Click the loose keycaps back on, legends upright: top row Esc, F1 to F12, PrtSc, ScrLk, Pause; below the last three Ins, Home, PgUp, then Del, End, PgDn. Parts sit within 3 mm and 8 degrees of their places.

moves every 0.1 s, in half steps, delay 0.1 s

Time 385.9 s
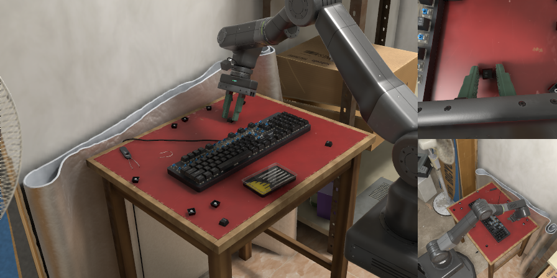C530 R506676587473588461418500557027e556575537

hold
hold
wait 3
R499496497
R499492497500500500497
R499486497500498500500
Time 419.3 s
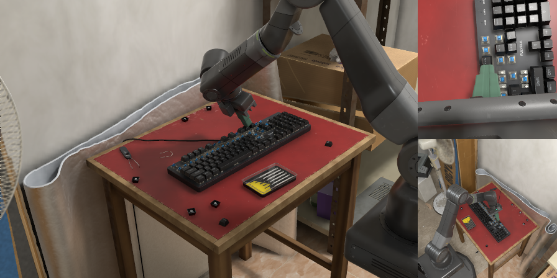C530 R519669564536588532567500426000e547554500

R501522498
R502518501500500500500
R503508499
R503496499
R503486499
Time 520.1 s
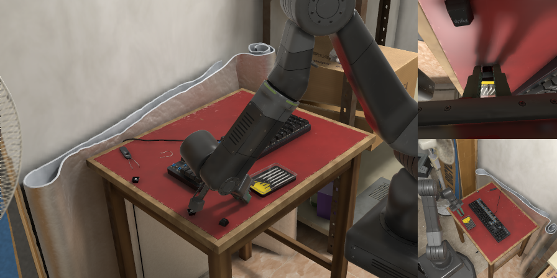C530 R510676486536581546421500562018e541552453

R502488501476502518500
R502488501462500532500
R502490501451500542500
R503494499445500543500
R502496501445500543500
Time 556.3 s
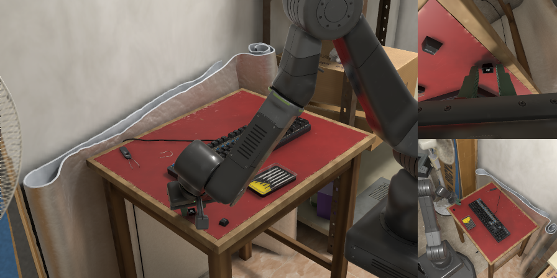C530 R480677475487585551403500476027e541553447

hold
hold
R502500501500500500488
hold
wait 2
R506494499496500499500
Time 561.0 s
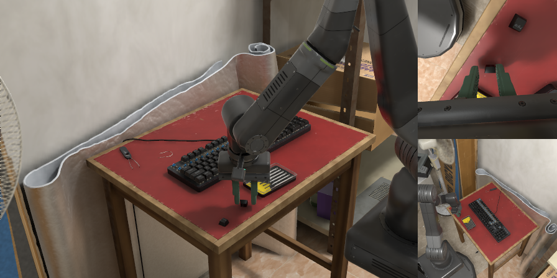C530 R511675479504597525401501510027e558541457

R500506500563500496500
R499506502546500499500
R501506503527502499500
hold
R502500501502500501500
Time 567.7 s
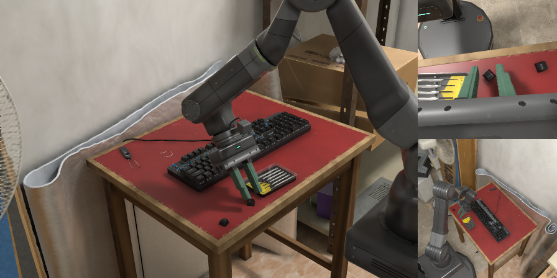C530 R516672481540582459429500430027e544550479

R506504502508432510500
R507508500505436511500
R504514501503444509500
R504518501503464507500
R502516501502482504500
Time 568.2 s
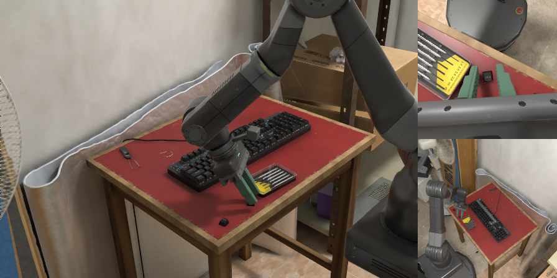C530 R517675481548587490480500402027e543550468

R502508501
hold
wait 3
R502500501500500500486
hold
hold
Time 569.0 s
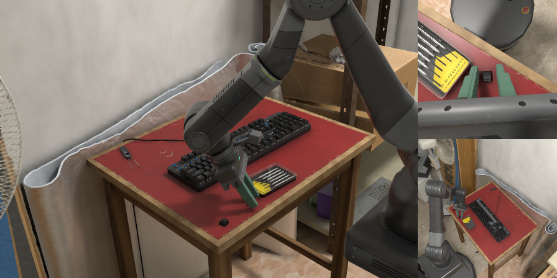C530 R517676481548588492483500401027e542551467

R503498499
hold
hold
R502496501
R502488501499500502497
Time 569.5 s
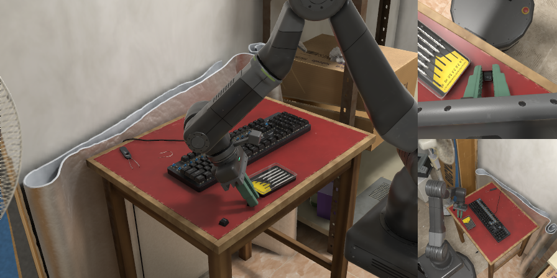C530 R517676481548588492483500401015e542551467

R496478507499504502500
R483470515500508500500
R460464531500516500500
R434456549500526500500
R415458563500534500500
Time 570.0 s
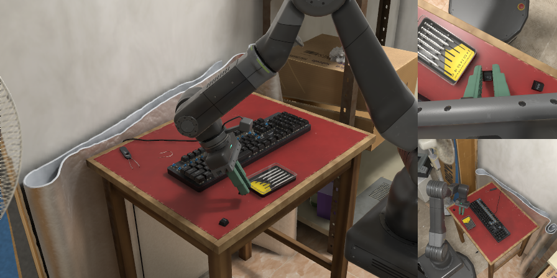C530 R508667488546588486471500404015e543550472

R407466568500536500500
R406476570500538500500
R405484571500538500500
R405494571500538500500
R409506569500536500500
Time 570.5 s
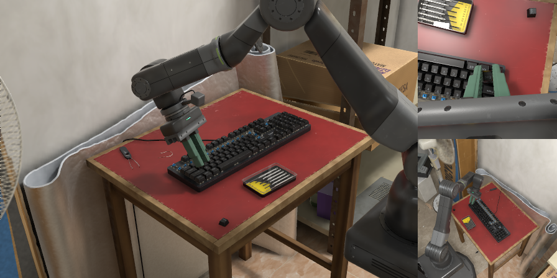C530 R482662506539588472440500420015e531563486

R424516557499530502500
R448524538499522502500
R473518518502512501500
R491508506
hold
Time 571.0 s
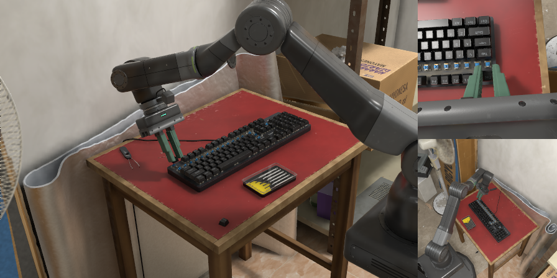C530 R470666516533588466427501431015e523575493

R502498501499500502500
hold
hold
hold
R503502499
R502506501
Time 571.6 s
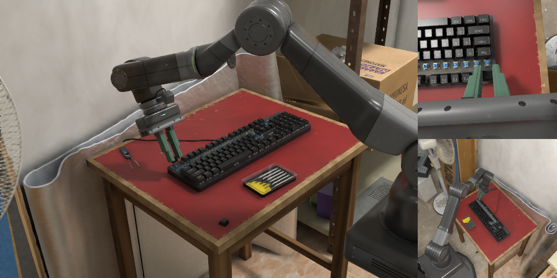C530 R469666516533588465427500431015e523575494

R502512501
R502512501
R502510501
R502506501
hold
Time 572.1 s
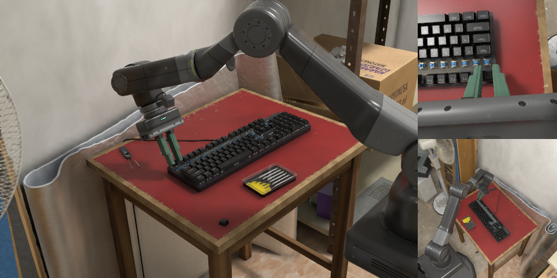C530 R469669516533588465427500431015e522576494

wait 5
R503496499
hold
hold
hold
R503500499500502500504
hold
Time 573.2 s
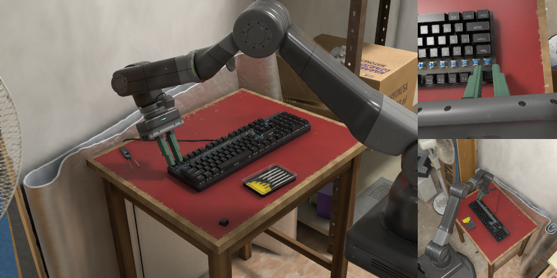C530 R469669516533588465427500431015e522576494

R502496501500500500500
R502490501
R502488501
R502486501
R502488501
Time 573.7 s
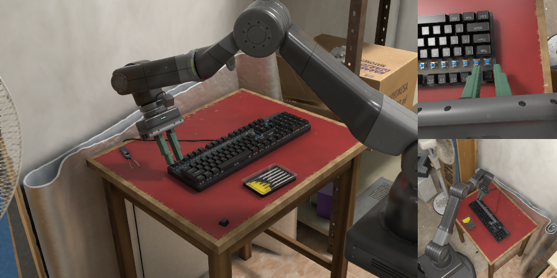C530 R469668516533588465427500432019e523576494

hold
R503498499
hold
hold
R503498499500500500481
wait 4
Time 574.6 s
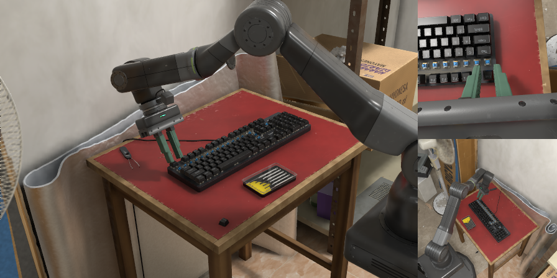C530 R469667516533588465427500432016e523576494

hold
R502502501
R502506501
R503512499
R503518499
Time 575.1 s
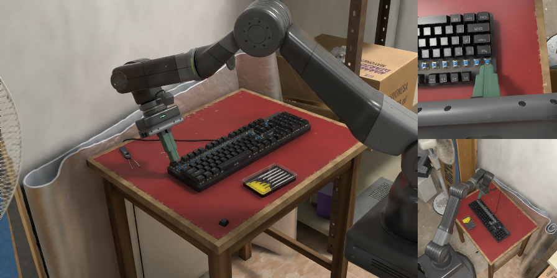C530 R469668516533588465427500432000e522576494

R503520499
R501522498
R501518498
R503506499
R503494499
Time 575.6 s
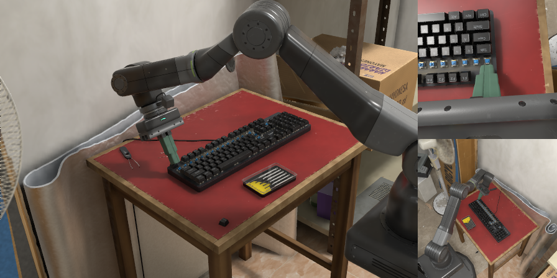C530 R469669516533588465427500432000e522577495

R503484499
R503478499
hold
hold
hold
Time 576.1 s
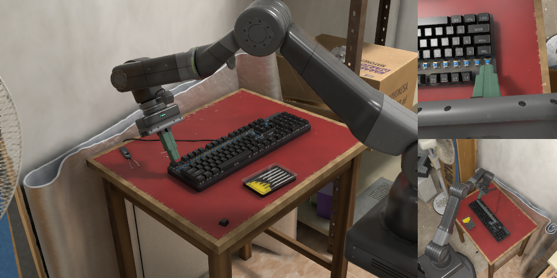C530 R469667516533588465427500432000e523576494

R506494492500486500527
R511492483500470500500
R516492472500452500500
R519494467502438501500
R522494464502432501500
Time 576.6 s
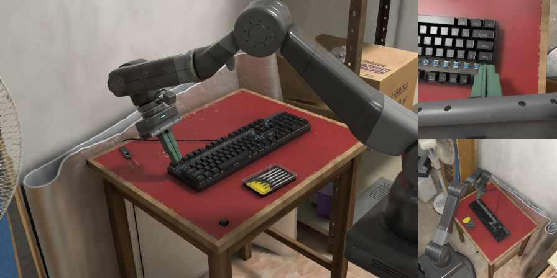C530 R471666512541588475447500415023e522573487

R523496465500430500500
R522498467500430500500
R522498464500432500500
R522498464500432500500
R522498464500432500500
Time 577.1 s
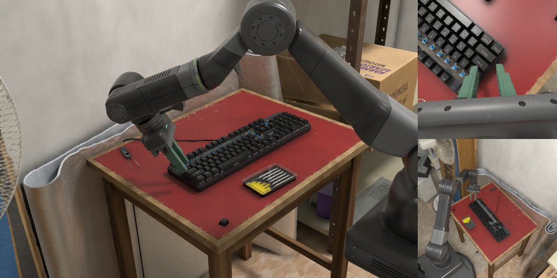C530 R477665502548588504509500400027e525567473

R523500465500432500500
R523500465500432500500
R522500467501432503500
R520502466501432503500
R522502464500432500500
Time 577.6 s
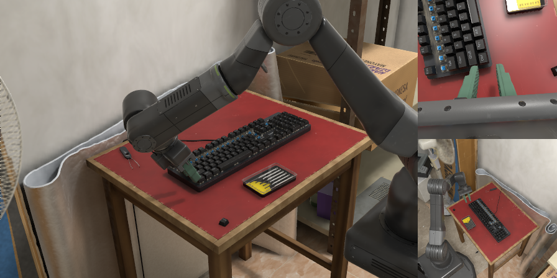C530 R482666493535588532567500426027e534557460

R522502464500430500500
R523502465500432500500
R523502465500432500500
R520502466499432502500
R520502466499432502500
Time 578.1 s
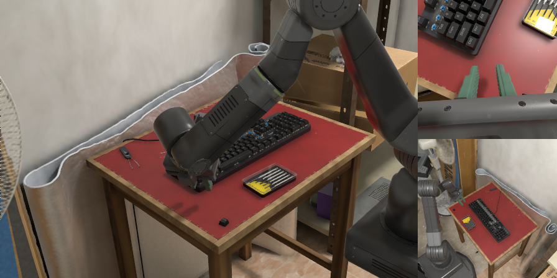C530 R487667484513587547597500475027e544550454

R520504466500432500500
R520506466500432500500
R522506467499432502500
R522506467499432502500
R520508466500432500500
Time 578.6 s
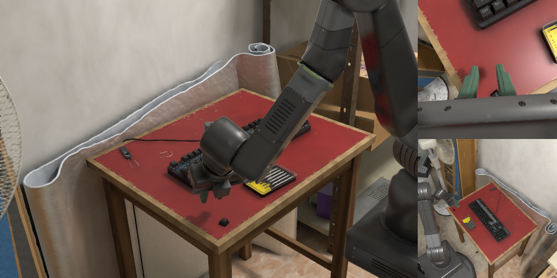C530 R492668475482588545593500537027e556543451

R519508467500434500500
R517510475499446502500
R514510483497462501500
R507506490498480499500
hold
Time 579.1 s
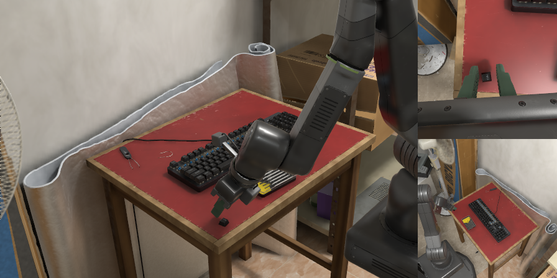C530 R497671467462588529559500580027e562539455

hold
hold
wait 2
R501500503
hold
hold
